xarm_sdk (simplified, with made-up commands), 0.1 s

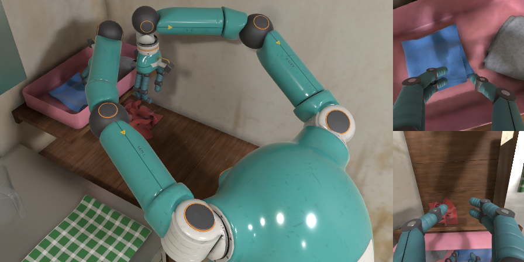R 517 -3 1123, 0 0 -100, -31 95 0, 40, tips 0 -29 146, 12 28 147, -12 28 146. L 715 68 1083, 42 7 -91, -4 -99 -9, 41, tips 0 29 146, 12 -28 147, -12 -28 146. Base. Camera -271 527 1848, 54 -49 -68, -66 -75 2
right.set_servo_cartesian([517.2, -3.5, 1122.9, -179.9, -0.3, -162.0])
right.set_gripper_position(269)
right.move_thumb(0.0, -29.2, 145.8)
right.move_index(11.5, 27.9, 146.8)
right.move_middle(-11.5, 27.7, 146.4)
left.set_servo_cartesian([715.3, 68.1, 1083.3, -174.1, -24.3, -4.8])
left.set_gripper_position(274)
left.move_thumb(0.0, 29.3, 145.6)
left.move_index(11.5, -28.3, 147.0)
left.move_middle(-11.5, -28.5, 146.5)
base.move(0.0, 0.0, 0.0)

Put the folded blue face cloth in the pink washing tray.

right.set_servo_cartesian([517.2, -3.3, 1122.9, -179.9, -0.3, -162.0])
right.set_gripper_position(271)
right.move_thumb(0.0, -29.1, 145.2)
right.move_index(11.5, 27.8, 147.0)
right.move_middle(-11.5, 28.7, 147.1)
left.set_servo_cartesian([717.5, 67.9, 1078.3, -174.1, -24.3, -4.8])
left.set_gripper_position(276)
left.move_thumb(0.0, 28.9, 145.7)
left.move_index(11.5, -28.4, 146.9)
left.move_middle(-11.5, -28.6, 146.4)
